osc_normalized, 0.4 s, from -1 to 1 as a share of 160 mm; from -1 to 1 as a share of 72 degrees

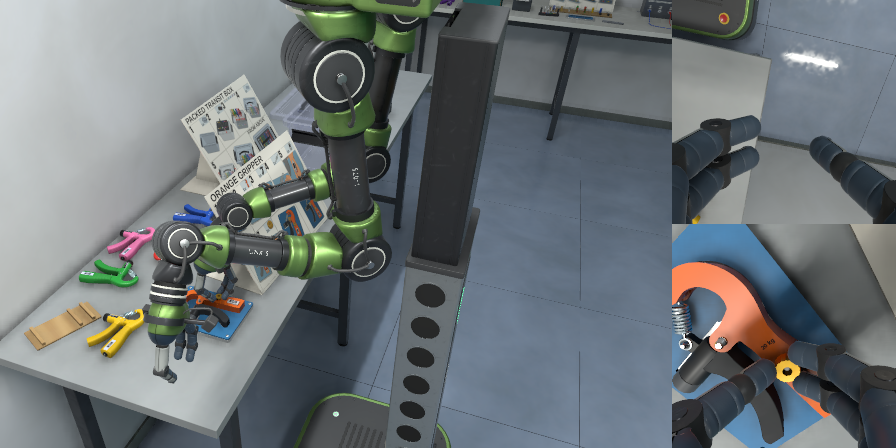R 405 94 51, -1 -2 -100, -58 -81 2, 9, tips 0 -14 145, 12 11 146, -12 13 147. L 276 451 223, 0 -2 -100, -11 99 -2, 33, tips 0 26 146, 12 -24 146, -12 -24 146. Base. Camera -203 1043 1035, 25 -78 -57, -95 -32 3

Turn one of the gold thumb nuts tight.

[-0.011, 0.000, 0.004, 0.002, 0.000, 0.468, 0.77, 0.000, -0.013, 0.003, 0.000, 0.020, 0.001, 0.000, 0.021, 0.001, 0.000, 0.000, 0.000, 0.000, 0.000, 0.000, 0.48, 0.000, 0.000, 0.000, 0.000, 0.000, 0.000, 0.000, 0.000, 0.000, 0.000, 0.000, 0.000]
